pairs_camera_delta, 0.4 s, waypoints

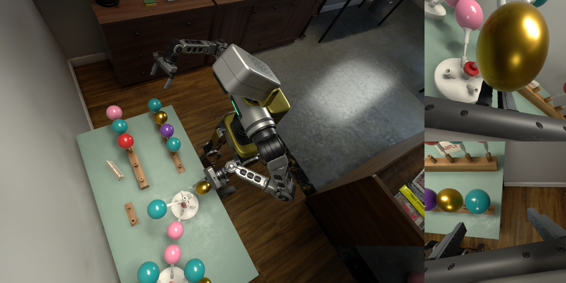R -296 -345 1182, -53 66 53, -67 -71 22, 110. L -83 235 1075, -87 48 -9, -47 -87 -16, 10. Base. Camera 1207, 16 -43 -89

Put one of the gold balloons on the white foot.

R: position x=+0 y=+0 z=+0 | L: position x=+67 y=+83 z=-17 rotation rx=+11.6 ry=-12.1 rz=-6.9 grip=-10 | base forward=+0 left=+0 turn_left=+0.0
